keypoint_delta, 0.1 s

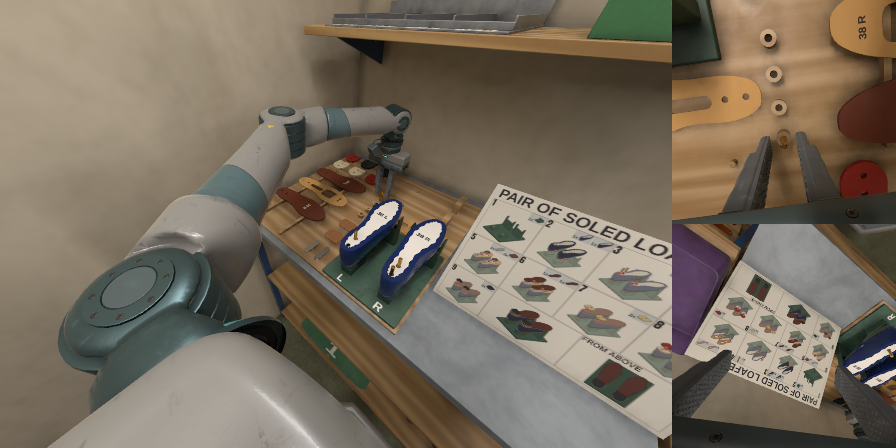R 405 155 30, 14 84 53, -97 0 26, 128. L 173 491 684, 0 100 0, -73 0 68, 30. Base. Camera 542, 0 69 72, 100 0 0

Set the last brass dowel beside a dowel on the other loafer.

R500500500 L500504500500501500500501500 B500500500
